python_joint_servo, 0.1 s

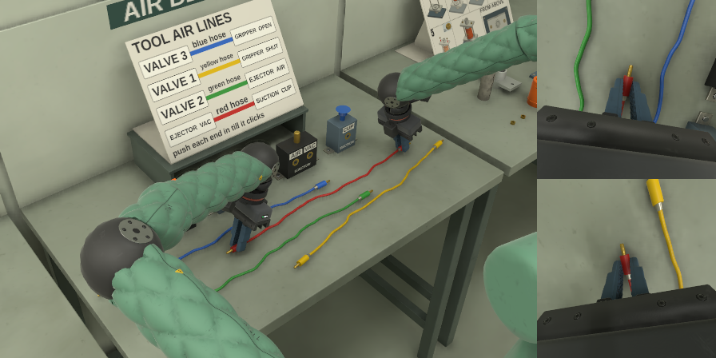R joints -32 132 2 101 106 -59 119, 705 -660 18, -4 -31 -95, -99 11 0, 12. L joints 109 9 -114 91 -77 86 -20, 765 -92 17, 3 31 -95, 99 -10 0, 12. Torso joints 531. Base. Camera 14 598 1038, 53 -56 -63, -73 -69 -1
right.servo_j([-0.557, 2.308, 0.028, 1.755, 1.843, -1.038, 2.075])
right.gripper.move(0.012)
left.servo_j([1.908, 0.155, -1.997, 1.582, -1.342, 1.504, -0.357])
left.gripper.move(0.012)
torso.move(0.531)
base.move(0.000, 0.000, 0.000)

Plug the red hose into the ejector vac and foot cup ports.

right.servo_j([-0.536, 2.310, 0.031, 1.751, 1.856, -1.059, 2.061])
right.gripper.move(0.000)
left.servo_j([1.920, 0.154, -1.986, 1.568, -1.330, 1.522, -0.370])
left.gripper.move(0.000)
